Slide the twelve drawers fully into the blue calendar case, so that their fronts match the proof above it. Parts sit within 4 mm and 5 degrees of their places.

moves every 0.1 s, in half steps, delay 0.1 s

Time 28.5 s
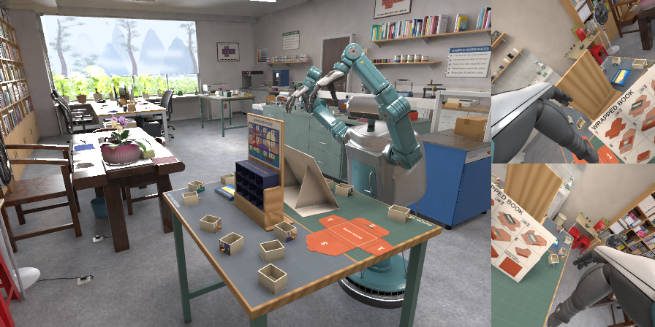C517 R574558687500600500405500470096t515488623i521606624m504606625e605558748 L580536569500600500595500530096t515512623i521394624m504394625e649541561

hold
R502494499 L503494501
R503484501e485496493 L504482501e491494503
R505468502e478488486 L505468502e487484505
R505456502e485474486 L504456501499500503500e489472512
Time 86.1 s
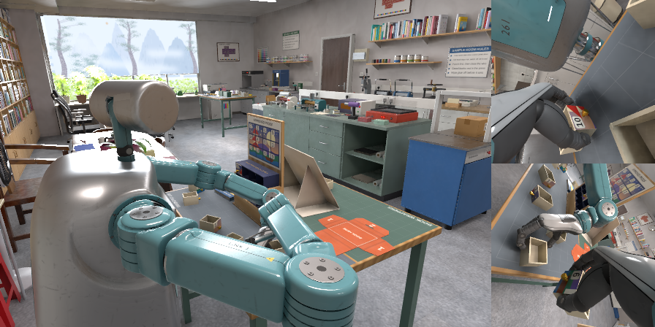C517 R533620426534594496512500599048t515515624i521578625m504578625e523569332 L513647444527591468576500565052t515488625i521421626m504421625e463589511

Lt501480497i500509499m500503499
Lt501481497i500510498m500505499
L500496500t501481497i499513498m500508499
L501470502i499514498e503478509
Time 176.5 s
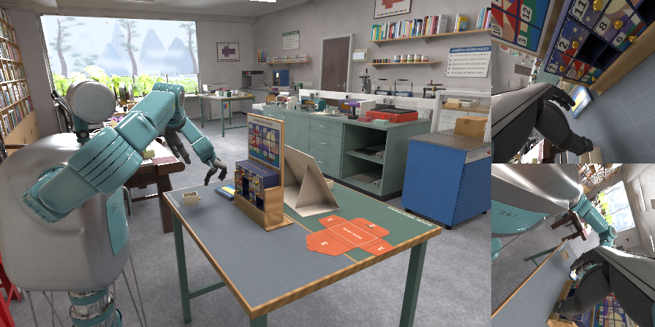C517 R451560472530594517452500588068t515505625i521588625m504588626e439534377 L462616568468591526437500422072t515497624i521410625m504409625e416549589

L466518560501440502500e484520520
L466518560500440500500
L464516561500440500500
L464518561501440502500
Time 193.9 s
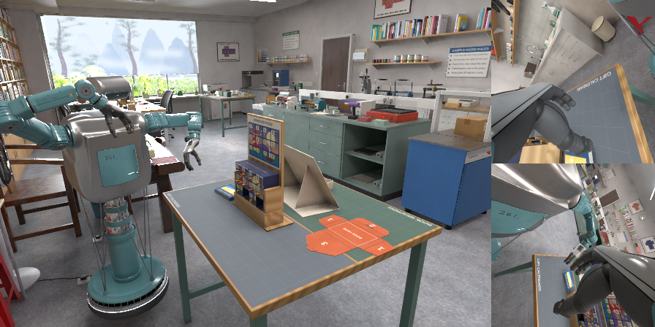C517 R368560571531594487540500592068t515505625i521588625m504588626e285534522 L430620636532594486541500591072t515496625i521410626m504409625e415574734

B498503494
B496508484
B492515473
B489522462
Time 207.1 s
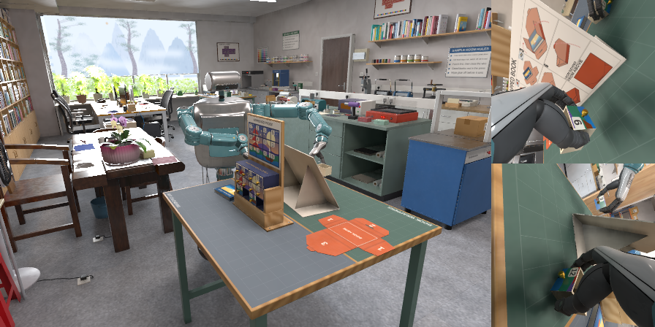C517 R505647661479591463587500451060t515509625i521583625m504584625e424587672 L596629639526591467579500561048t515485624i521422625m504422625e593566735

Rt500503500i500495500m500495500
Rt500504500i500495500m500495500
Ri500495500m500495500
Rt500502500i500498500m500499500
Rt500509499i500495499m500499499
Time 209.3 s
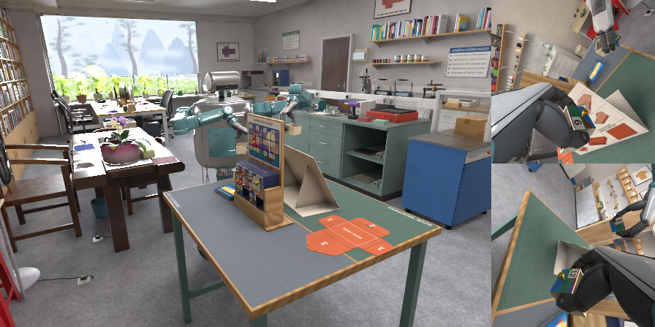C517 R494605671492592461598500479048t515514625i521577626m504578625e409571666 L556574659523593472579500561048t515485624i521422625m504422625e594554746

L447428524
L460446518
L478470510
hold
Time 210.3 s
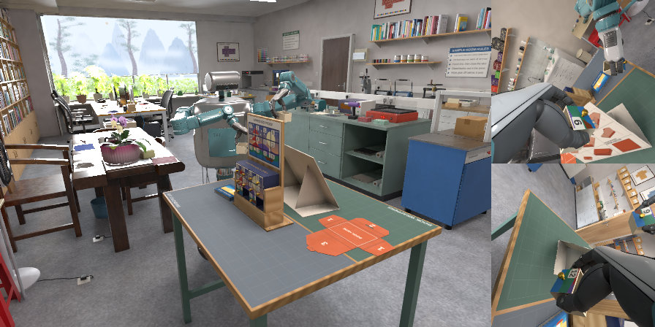C517 R494605671491592461598500479048t515514625i521577626m504578625e408571666 L546560664521594473579500561048t515485624i521422625m504422625e591545743

B510482498
L497500497502500499500 B514475497
B518468496
B521462494
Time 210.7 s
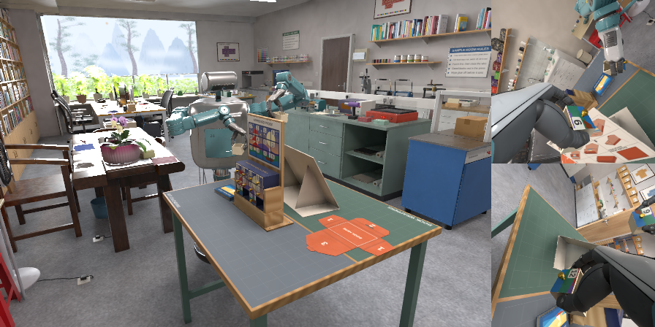C517 R487605666491592461598500478048t515514625i521577626m504578625e401571661 L539560658521594473579500561048t515485624i521422625m504422625e584545737

B524456494
B527452493
B529448493
B530444492
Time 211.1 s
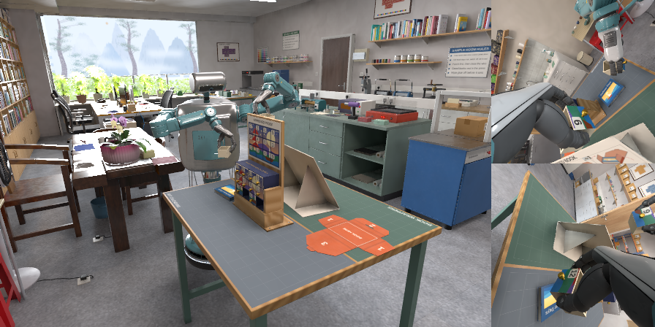C517 R467605653490592461597500476048t515514625i521577626m504578625e382571650 L519560644521594473580500559048t515485624i521422625m504422625e566545722

B531442492
B532440492
B533440491
B533440491
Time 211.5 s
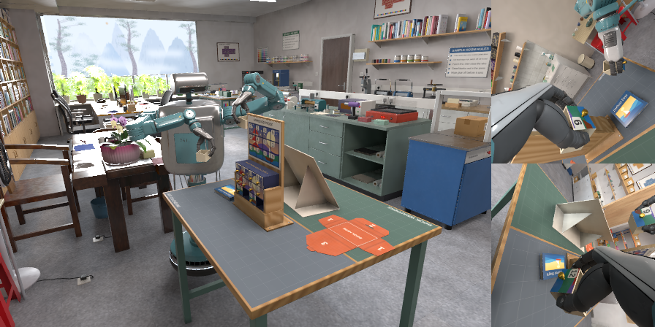C517 R441605636490592461596500474048t515514625i521577626m504578625e355571635 L492560626520594472582500557048t515485624i521422625m504422625e541545703

B533441492
B531443492
B529446492
R501500502 B527450493
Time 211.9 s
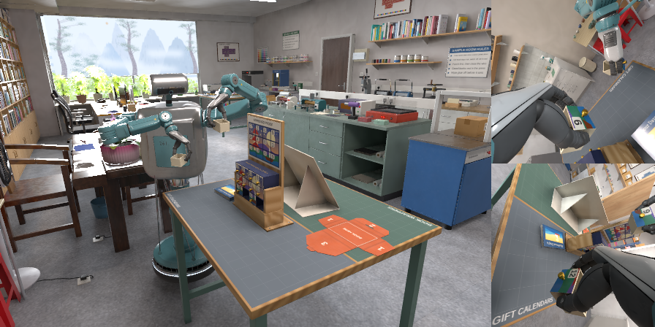C517 R412605619489592462596500471048t515514625i521577626m504578625e327571620 L464560607519594472583499555048t515485624i521422625m504422625e515545683

B525455494
B522460495
B519466495
B515473496
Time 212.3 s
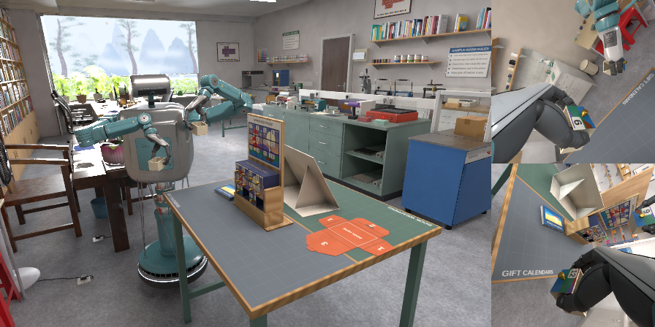C517 R390605607488592462595500469048t515514625i521577626m504578625e305571610 L441560594519594471584499554048t515485624i521422625m504422625e494545668

B512479497
L503500501 B508486498
B504494499
Rt500519497m501492498 B502497503
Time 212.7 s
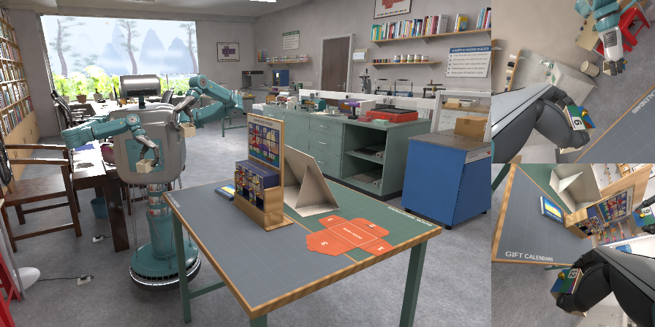C517 R380605601488592462595500468048t515514625i521577626m504578625e294571604 L430560587519594471585499553048t515485624i521422625m504422625e484545661

B503494513
B507487524
B511481535
B514476545
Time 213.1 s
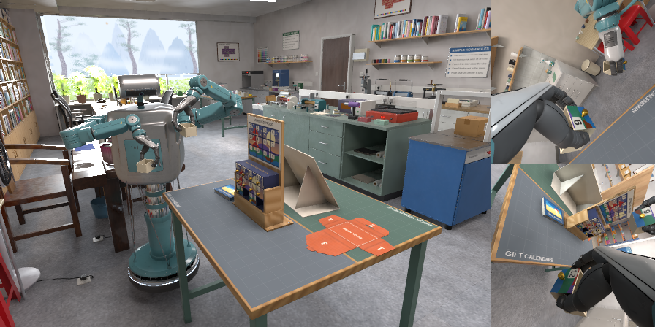C517 R381605600489592461596500472048t515514625i521577626m504578625e295571601 L432560589519594472583500556048t515485624i521422625m504422625e482545665

B517471554
B520467562
B522464568
B524462572
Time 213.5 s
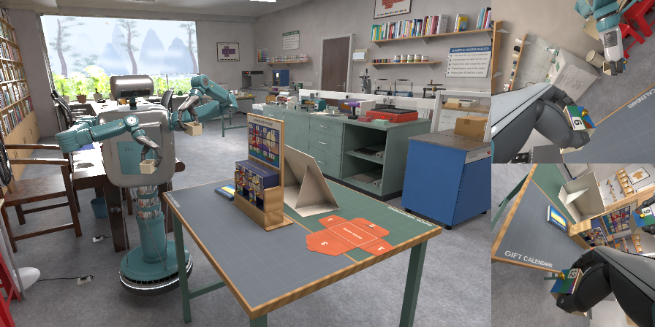C517 R384605598495592460599500488048t515514625i521577626m504578625e300571584 L437560595524594475573500569048t515485624i521422625m504422625e474545678

Lt500481497m501508498 B525461575
B525461577
B525461576
B524461574
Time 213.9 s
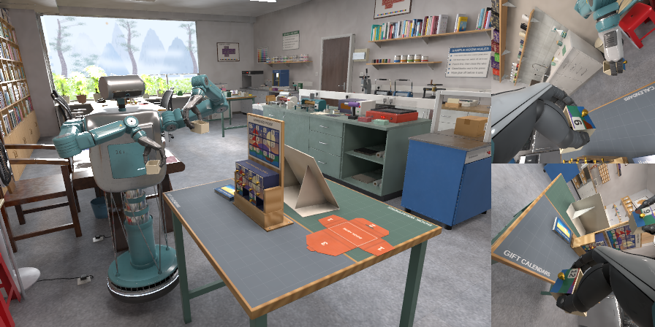C517 R390605595504592460599500511048t515514625i521577626m504578625e311571563 L442560605529594481555500583048t515485624i521422625m505422625e459545694

B523463571
B521467565
B518470558
B515474550
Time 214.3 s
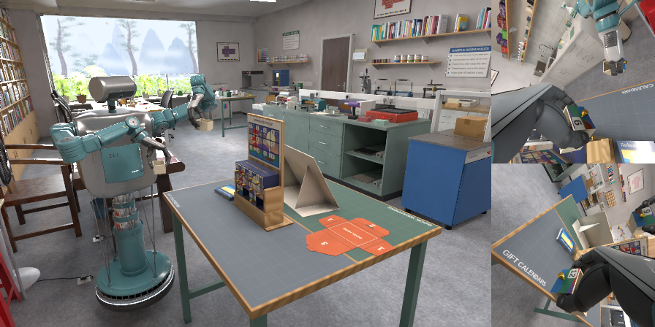C517 R396605594513592462595500532048t515514625i521577626m504578625e326571546 L444560615532594488536500593048t515485624i521423625m505422625e442545706

B513479540
B509484530
B506490519
B503496508
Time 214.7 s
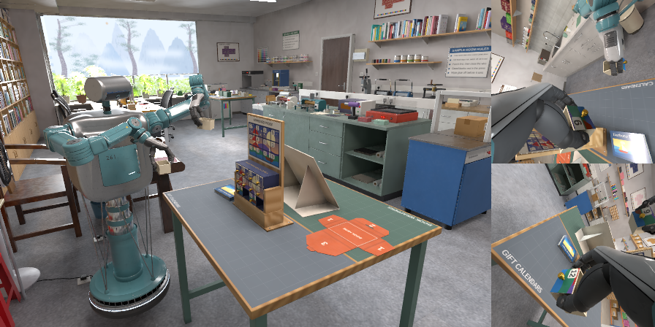C517 R400605595518592464590500544048t515514625i521577626m504578625e336571537 L445560621533594492523500597048t515485624i521423625m505422625e431545711

B503497505
Lt502481497i499512498 B507492512
B513485522
B520479532
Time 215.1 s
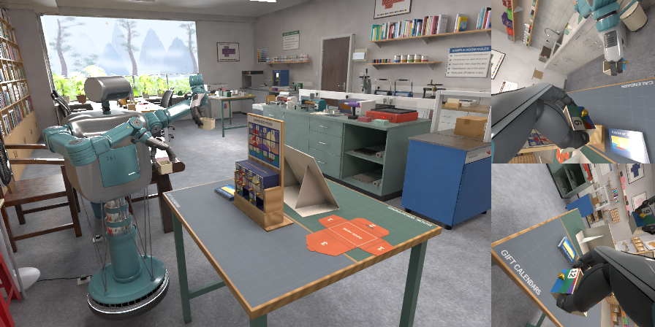C517 R401605595519591464588500547048t515514625i521577626m504578625e339571535 L445560622534594493520500598048t515485624i521422625m505422625e429545711

B526473541
B531468549
B535464556
Rt502519497m500492498 B539461563
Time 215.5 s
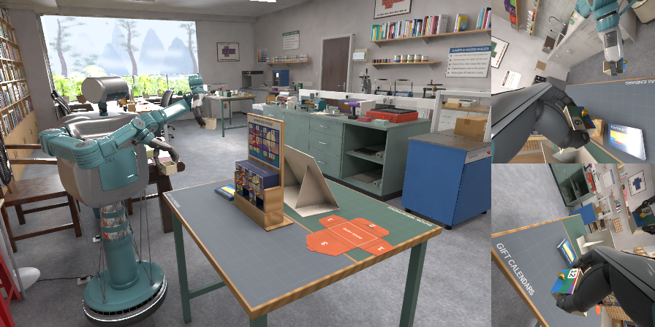C517 R407605590523592467582500557048t515514625i521577626m504578625e353571523 L448560623534594497508500600048t516485624i521422625m505422625e420545709

B543458568
B546455572
B548453574
B549453576
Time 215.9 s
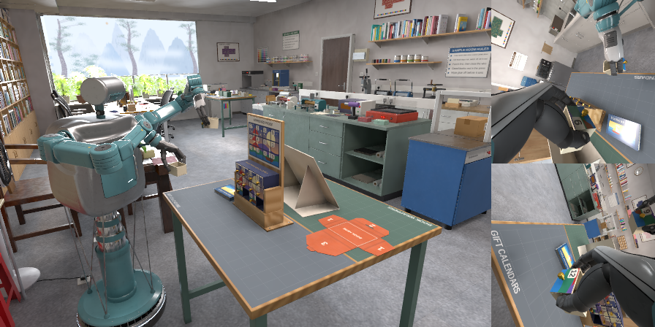C517 R418605584529592472568500573048t516514625i521577626m504577625e379571508 L451560625534594504488500599048t516485624i521422625m505422625e406545704

B549453577
B549453576
B547454573
B545456570
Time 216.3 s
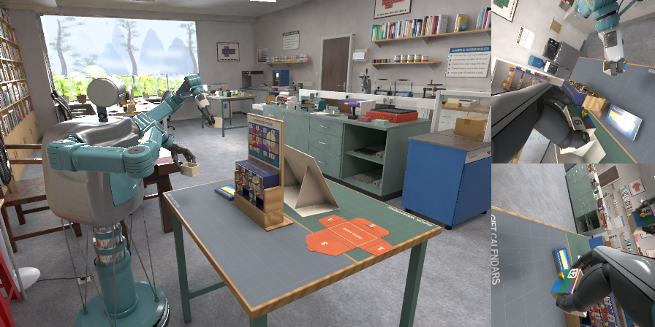C517 R432605581535592480549500587048t516514625i521577626m504577625e412571497 L455560628532594512465500594048t516485624i521422625m505422625e393545694

B542459566
B538463560
B533467553
B528471546
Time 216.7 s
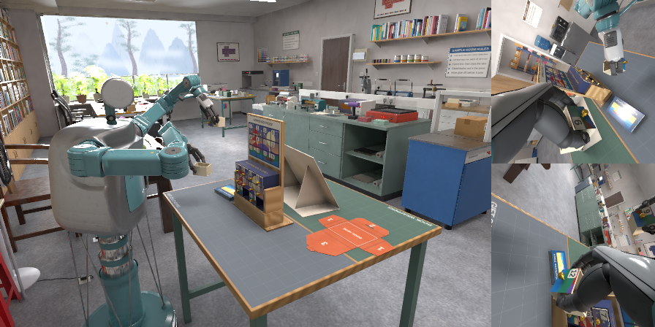C517 R445605580538592488531500595048t516514625i521577626m504577625e442571495 L458560631529594519446500584048t516485624i521422625m505422625e383545684

B523476538
B518481528
B512487519
B506494510
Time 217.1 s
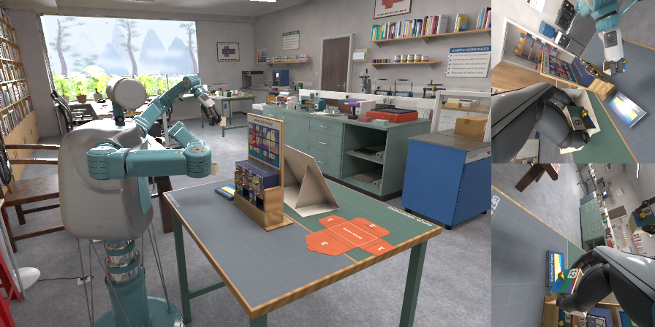C517 R452605581539592493519500598048t516514625i521577626m504577625e460571496 L459560633526594522436500577048t516485624i521422625m505422625e378545676

hold
hold
hold
hold
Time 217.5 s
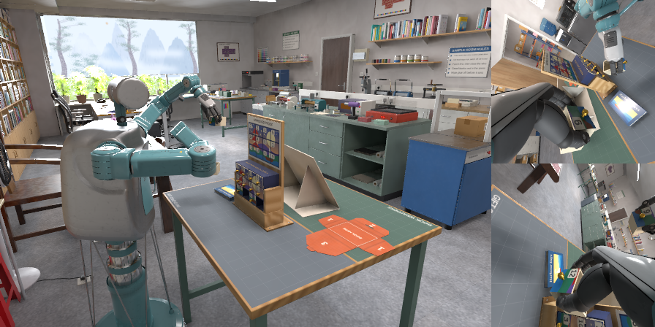C517 R453605582540592493517500599048t516514625i521577626m504577625e462571496 L459560634526594523435500576048t516485624i521422625m505422625e378545676

hold
hold
R514518472501484496500
R529538442499466490500
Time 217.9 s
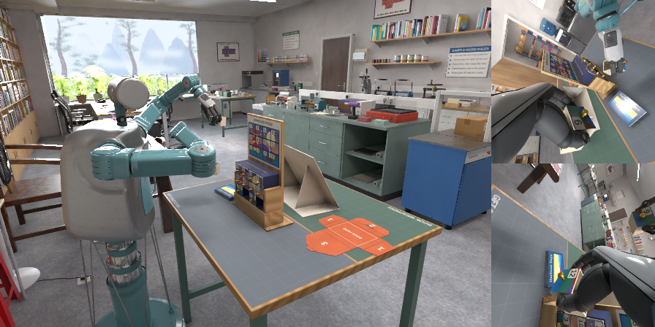C517 R453605582540592493517500599048t516514625i521577626m504577625e462571496 L459560634526594523435500576048t516485624i521422625m505422625e378545676

R541552416500452487500
R547560404503444484500
R550566398505442484500
R548566399503442484500
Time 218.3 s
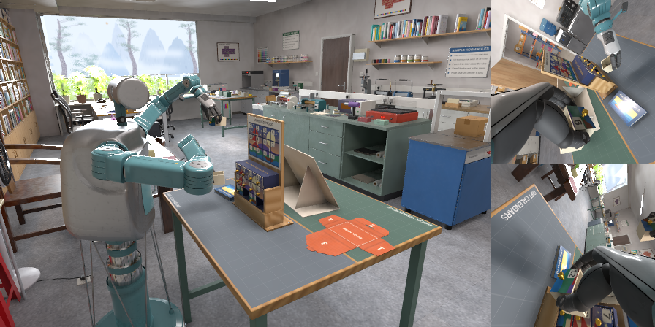C517 R462615566548587508485499599048t516514625i521577626m504577625e461579469 L459560634526594522435500576048t516485624i521422625m505422625e378545675

R547554416504448488500e453484393
R547544433507458489500e465474428
R548536448507466489500t500519497i500487498
R549524475504478492500
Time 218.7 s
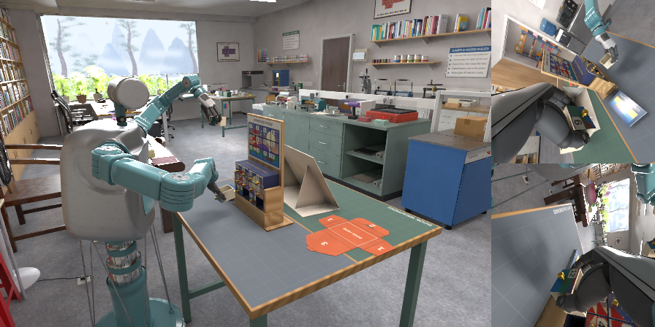C517 R471627549549582530450498586048t516514625i521577626m504577625e451578445 L459560634526594523435500576048t516485624i521422625m505422625e378545675

R545510502501488497500
R529502509
hold
R502500499499500498500
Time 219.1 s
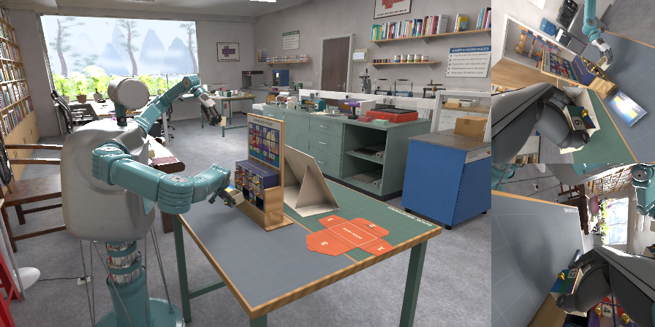C517 R480630547547580537441498580048t515514625i521576626m504577625e451579445 L459560634526594523435500576048t516485624i521422625m505422625e378545675

R500500500
hold
hold
hold
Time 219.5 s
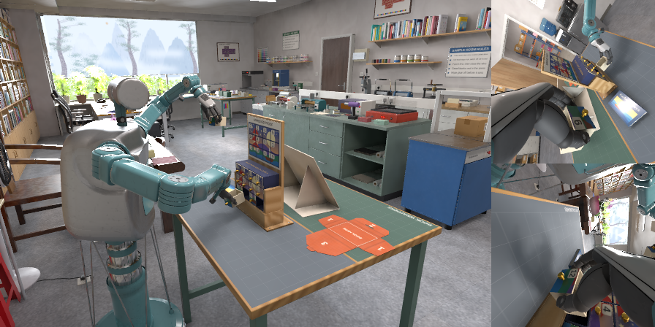C517 R480630547548580536441499580048t515514625i521576626m504577625e451579445 L459560634526594523435500576048t516485624i521422625m505422625e378545675

R513500508503498501500
R526502514503498503500
R523502513
R515502507
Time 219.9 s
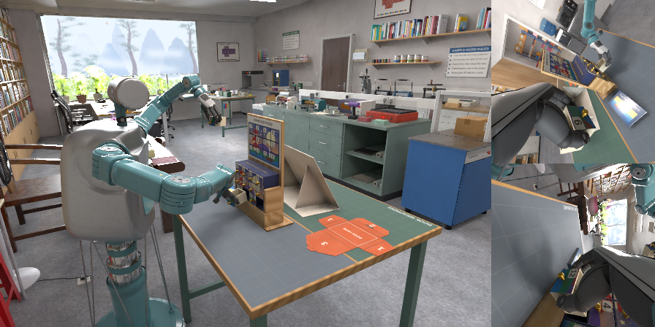C517 R484631549547580538440497580048t515514625i521576626m504577625e452580447 L459560634526594523435500576048t516485624i521422625m505422625e378545675

R508504504498500501500
R505508502497500503500
R506504498496502506500
R509498495494504508500
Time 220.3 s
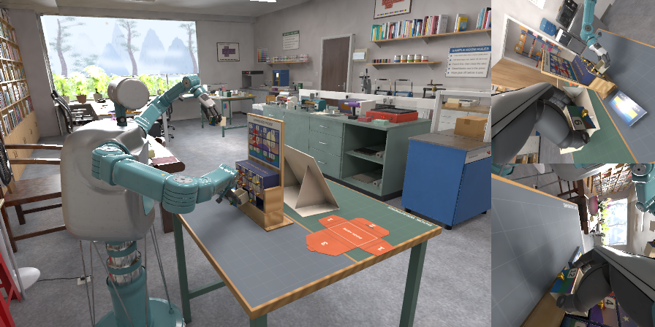C517 R485632549545581537440497580048t515514625i521576626m504577625e453581449 L459560634526594523435500576048t516485624i521422625m505422625e378545675

R509492501491510511500e511476515
R510490509490516514500
R511490513490516514500t504519497
R513492514493514511500
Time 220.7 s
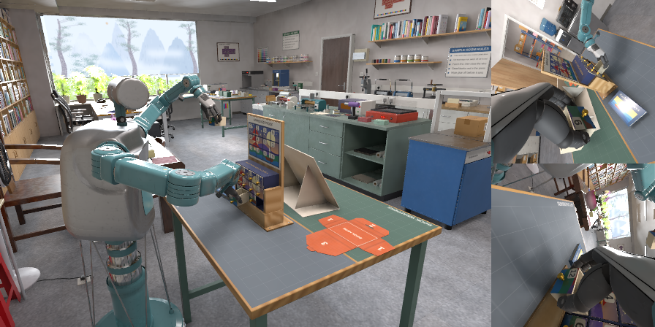C517 R486630550540587529446497584048t514514624i522576626m505578625e455577452 L459560634526594523435500576048t516485624i521422625m505422625e378545675

R516492516494510508500
R518494517498508505500
R523494518499506503500
R524496515500504500500
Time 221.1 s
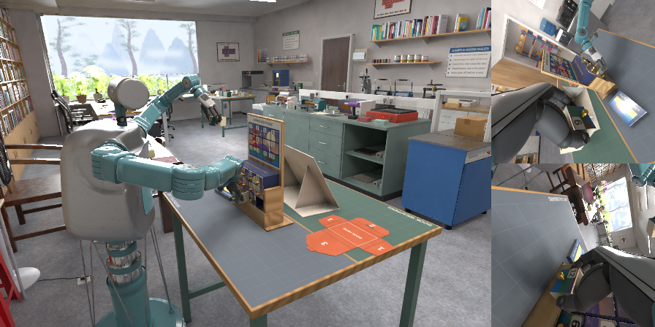C517 R489629553537590523452497588048t515514624i522577626m505578625e458575457 L459560634526594523435500576048t516485624i521422625m505422625e378545675

R516498509
hold
hold
hold
Rt501510499i500493499m500496499
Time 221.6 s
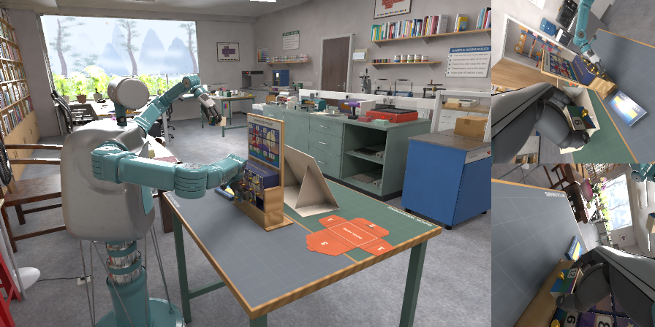C517 R492628555538590523453497588048t516514624i522577626m505578625e459575460 L459560634526594523435500576048t516485624i521422625m505422625e378545675

Rt500501500i500500501m500499500
Rt500499500i500501500m500501500
Rt500498500i500501500m500502500
Rt500498500i500501500m500502500
Rt500498500i500502500m500502500 Lm499507498
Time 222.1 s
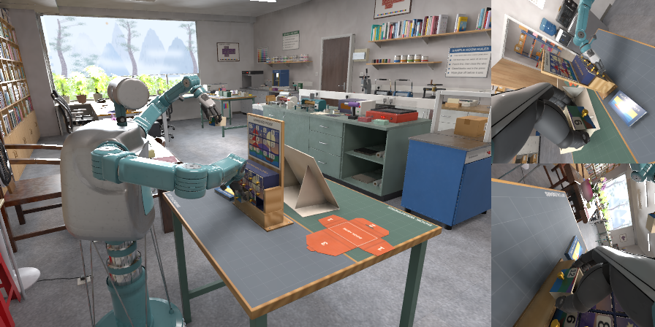C517 R492628555538590523453497588053t516512625i522579626m505580625e459575460 L459560634526594523435500576048t516485624i521422625m505422625e378545675

Rt500493500i499510499m500508500
hold
Rt499495500
Rt499499500i500502500
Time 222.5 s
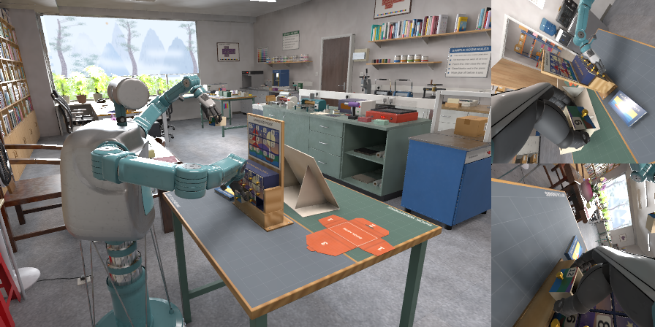C517 R492628555538590523453497588067t516506625i521588625m504587625e459575460 L459560634526594523435500576048t516485624i521422625m504422625e378545675

R487500494498500501500
R461498479494498502500i500499500
R456494464494496500500
R474492456
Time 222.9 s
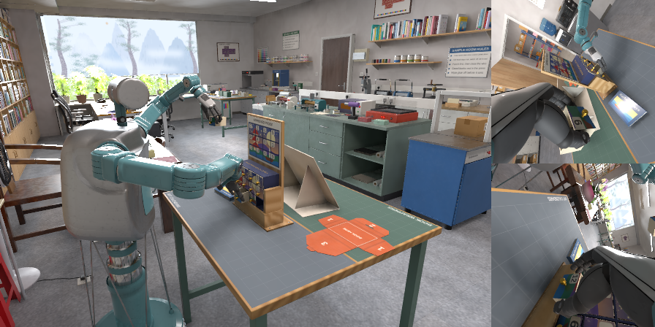C517 R487628552537591521452499588068t515505625i521588625m504588625e458574458 L459560634526594523435500576048t516485624i521422625m504422625e378545675

R502492461
R521494474501500502500
R535498492e502498506
R542500511
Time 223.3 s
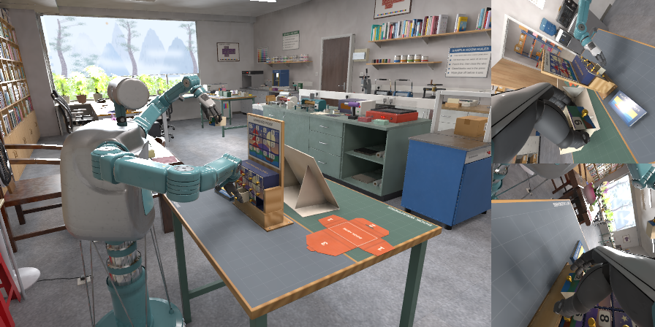C517 R488627545537591521452500588068t515505625i521588625m505588625e455574451 L459560634526594523435500576048t516485624i521422625m504422625e378545675

R541500520
R531502517 Lt500481497i501512498
R521500512
R513500508
